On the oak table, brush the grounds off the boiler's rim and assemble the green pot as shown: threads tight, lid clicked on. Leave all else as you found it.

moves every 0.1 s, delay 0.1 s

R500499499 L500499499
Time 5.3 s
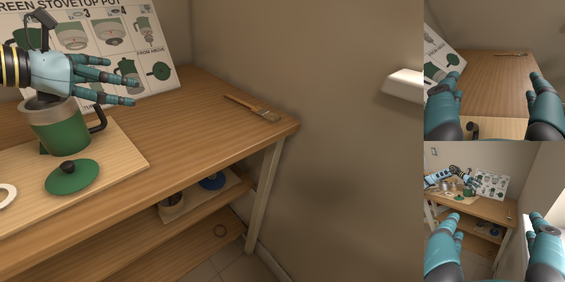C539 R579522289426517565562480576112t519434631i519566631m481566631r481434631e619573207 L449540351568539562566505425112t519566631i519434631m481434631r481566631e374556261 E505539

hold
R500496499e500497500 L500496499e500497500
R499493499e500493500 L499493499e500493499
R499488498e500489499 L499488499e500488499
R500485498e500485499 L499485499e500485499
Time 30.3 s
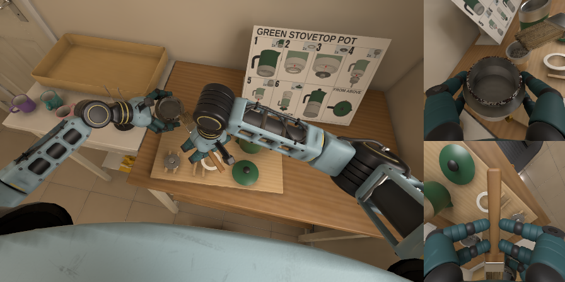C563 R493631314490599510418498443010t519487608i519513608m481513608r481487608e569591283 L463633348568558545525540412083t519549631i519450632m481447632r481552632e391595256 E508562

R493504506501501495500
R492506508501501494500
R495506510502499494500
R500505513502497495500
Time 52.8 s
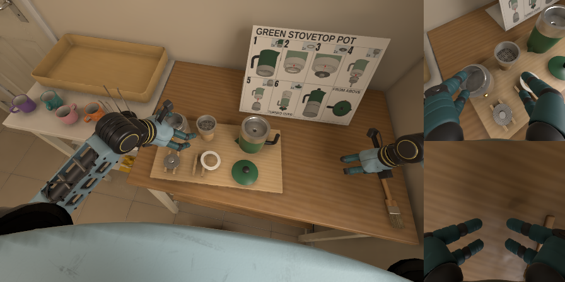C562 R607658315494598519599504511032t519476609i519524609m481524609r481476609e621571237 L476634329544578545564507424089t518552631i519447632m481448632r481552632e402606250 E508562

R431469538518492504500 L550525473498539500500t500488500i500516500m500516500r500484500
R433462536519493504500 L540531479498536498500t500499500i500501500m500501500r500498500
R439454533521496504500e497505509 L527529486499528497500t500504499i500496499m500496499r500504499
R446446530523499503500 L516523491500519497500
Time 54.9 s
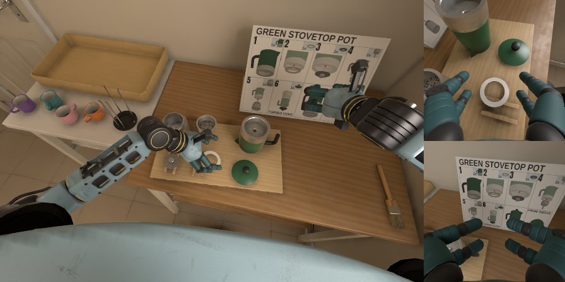C563 R569604342497558582600500504032t519476609i519524609m481524609r481476609e620573239 L497650319562578511511505401083t518549631i519450631m481450631r481549631e407607261 E508562

L504518500
L503517500
L501514499t500494500i500506500m500506500r500494500
L501509499t500498500i500503500m500503500r500498500
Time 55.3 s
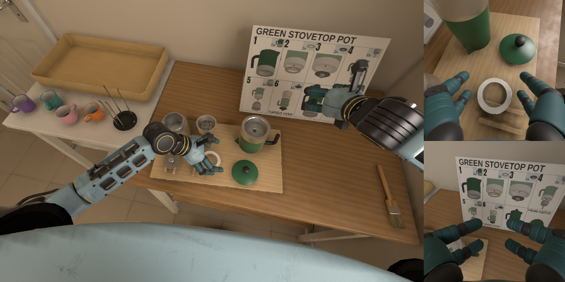C563 R569604342497558582600500504032t519476609i519524609m481524609r481476609e620573239 L499657319562578511511505401081t518549631i519451631m481452631r481548631e410609260 E508562

L500506499t500495500i500508500m500509500r500492500
Lt500495500i500505500m500505500r500495500
Li500505500m500505500r500495500
Lt500495500i500505500m500504500r500495500
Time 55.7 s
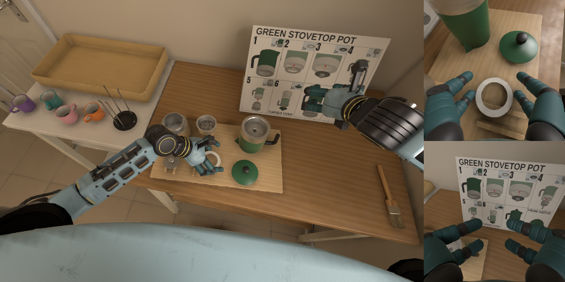C562 R569604342497557582600500504032t519476609i519524609m481524609r481476609e620573239 L499658319562578511511505401068t518542631i519458631m481458631r481543631e410609260 E508562

Lt500499500i500502500m500502500r500498500
Lt500496500i500506500m500507500r500493500
Lt500494500i500510500m500511500r500489500
hold
Lt500501500i500498500m500501500r500497500
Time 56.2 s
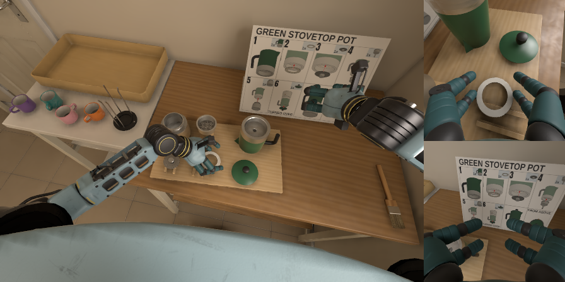C562 R569604342497558582600500504032t519476609i519524609m481524609r481476609e620573239 L499658319562578511512505401058t518538631i519464631m481461631r481541631e410609260 E508562

Lt500502500m500499500
Lr500498500
Lt500501500m500499500
hold
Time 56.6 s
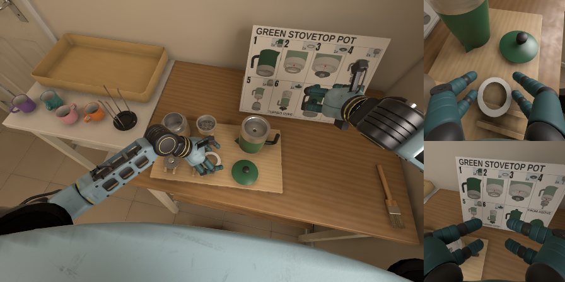C562 R569604342497558582600500504032t519476609i519524609m481524609r481476609e620573239 L499658319562578511512505401058t518538631i519463631m481462631r481539631e410609260 E508562

Lr500497500
hold
L499497499
L499492500m500501499
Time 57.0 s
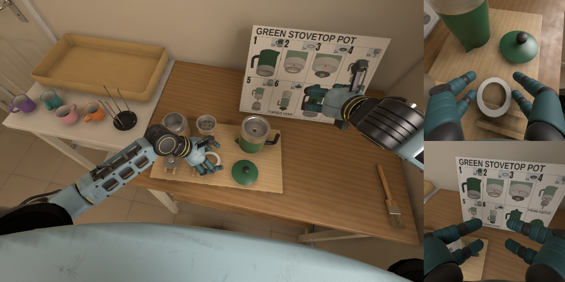C562 R569604342497558582600500504032t519476609i519524609m481524609r481476609e620573239 L499658319562578511512505401060t518538631i519462631m481461631r481539631e410609260 E508562

L500482500m500502499
L501470500500500499500r500497499
L504456501
L507446503m500502500
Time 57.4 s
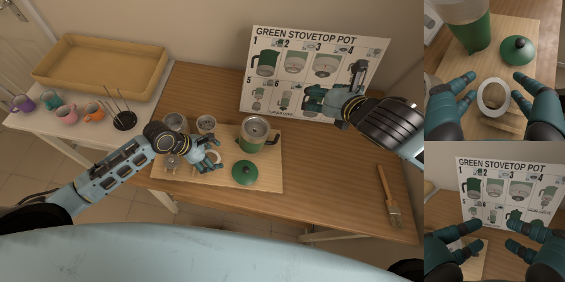C563 R569604342497557582600500504032t519476609i519524609m481524609r481476609e620573239 L499651319562578511512505401060t518538631i519462631m481461631r481538631e409608261 E508562

L512439506500499498500r500498500
L517437509499499497500m500503500
L524438512499499495500
L529442515499498495500m500503501r500499500
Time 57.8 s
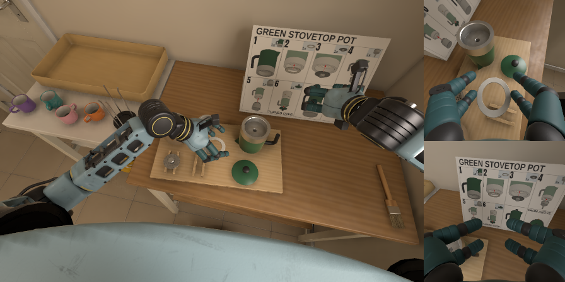C562 R569604342497557582600500504032t519476609i519524609m481524609r481476609e620573239 L504630322564576511513504401060t518538631i519462631m481461631r481537631e414608270 E508562

L536449519500498494500
L541459522500498494500
L543479523500498493500
L542499522500497493500r500499501
